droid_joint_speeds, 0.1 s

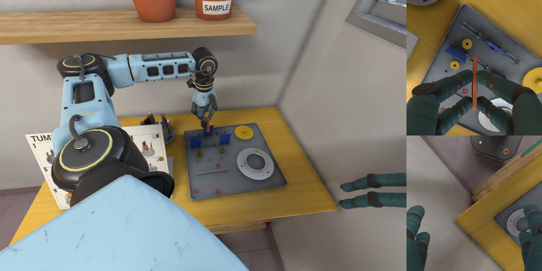R joints -46 147 64 110 -56 80 139, 402 -98 1161, 0 0 -100, -29 96 0, 112, tips 19 -66 131, 19 66 131, -19 66 131, -19 -66 131. L joints 94 85 -97 108 -91 86 23, 416 420 1018, 1 0 -100, 100 2 1, 0, tips 19 8 130, 19 -8 131, -19 -8 130, -19 9 130. Torso joints 770. Base. Head 49 50. Camera 104 60 1466, 42 49 -77, 76 -65 0

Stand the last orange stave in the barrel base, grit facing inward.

[0.00, 0.00, 0.00, 0.00, 0.00, 0.00, 0.00, 0.00, 0.000, 0.000, 0.000, 0.000, 0.000, 0.000, 0.000, 0.000, 0.000, 0.000, 0.000, 0.000, -0.06, 0.61, 0.13, 0.37, -0.02, 0.08, -1.72, 1.00, 0.000, 0.000, 0.000, 0.000, 0.000, 0.000, 0.000, 0.000, 0.000, 0.000, 0.000, 0.000, 0.000, 0.000, 0.000, 0.00, 0.00, 0.00]
